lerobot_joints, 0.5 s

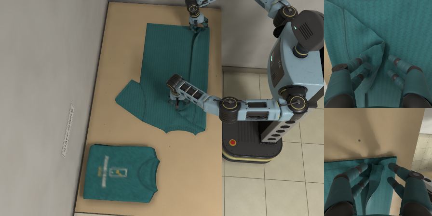R joints 90 57 -115 75 -78 84 15, 451 -399 32, -32 0 -95, -95 0 32, 43, tips 19 -30 131, 19 30 131, -19 30 131, -19 -29 131. L joints 85 9 -109 50 -74 80 38, 550 91 33, -17 0 -98, 98 0 -17, 43, tips 19 30 131, 19 -29 131, -19 -29 131, -19 30 131. Torso joints 684. Base. Camera 623 810 1651, 1 -38 -92, -100 -7 1
{"right_j1.pos": 90.4, "right_j2.pos": 56.9, "right_j3.pos": -114.8, "right_j4.pos": 75.0, "right_j5.pos": -77.7, "right_j6.pos": 84.0, "right_j7.pos": 15.3, "right_grip.pos": 39, "right_thumb_x.pos": 18.6, "right_thumb_y.pos": -29.9, "right_thumb_z.pos": 131.4, "right_index_x.pos": 18.6, "right_index_y.pos": 29.5, "right_index_z.pos": 131.1, "right_middle_x.pos": -18.6, "right_middle_y.pos": 29.7, "right_middle_z.pos": 131.2, "right_ring_x.pos": -18.6, "right_ring_y.pos": -29.4, "right_ring_z.pos": 131.5, "left_j1.pos": 85.3, "left_j2.pos": 9.5, "left_j3.pos": -108.8, "left_j4.pos": 49.6, "left_j5.pos": -74.4, "left_j6.pos": 79.9, "left_j7.pos": 37.8, "left_grip.pos": 38, "left_thumb_x.pos": 18.5, "left_thumb_y.pos": 29.5, "left_thumb_z.pos": 131.0, "left_index_x.pos": 18.6, "left_index_y.pos": -29.3, "left_index_z.pos": 130.8, "left_middle_x.pos": -18.6, "left_middle_y.pos": -29.5, "left_middle_z.pos": 131.1, "left_ring_x.pos": -18.6, "left_ring_y.pos": 29.7, "left_ring_z.pos": 131.0, "t1.pos": 683.8, "forward.pos": 0.0, "left.pos": 0.0, "turn_left.pos": 0.0}

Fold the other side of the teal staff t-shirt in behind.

{"right_j1.pos": 91.1, "right_j2.pos": 60.1, "right_j3.pos": -114.7, "right_j4.pos": 79.8, "right_j5.pos": -80.1, "right_j6.pos": 80.5, "right_j7.pos": 17.2, "right_grip.pos": 39, "right_thumb_x.pos": 18.6, "right_thumb_y.pos": -30.1, "right_thumb_z.pos": 131.4, "right_index_x.pos": 18.6, "right_index_y.pos": 29.8, "right_index_z.pos": 131.1, "right_middle_x.pos": -18.6, "right_middle_y.pos": 30.0, "right_middle_z.pos": 131.2, "right_ring_x.pos": -18.6, "right_ring_y.pos": -29.7, "right_ring_z.pos": 131.5, "left_j1.pos": 86.5, "left_j2.pos": 12.1, "left_j3.pos": -109.7, "left_j4.pos": 55.7, "left_j5.pos": -76.6, "left_j6.pos": 76.3, "left_j7.pos": 41.4, "left_grip.pos": 38, "left_thumb_x.pos": 18.5, "left_thumb_y.pos": 29.8, "left_thumb_z.pos": 131.0, "left_index_x.pos": 18.6, "left_index_y.pos": -29.6, "left_index_z.pos": 130.8, "left_middle_x.pos": -18.6, "left_middle_y.pos": -29.8, "left_middle_z.pos": 131.1, "left_ring_x.pos": -18.6, "left_ring_y.pos": 29.8, "left_ring_z.pos": 131.0, "t1.pos": 683.8, "forward.pos": 0.1, "left.pos": -0.2, "turn_left.pos": 0.0}
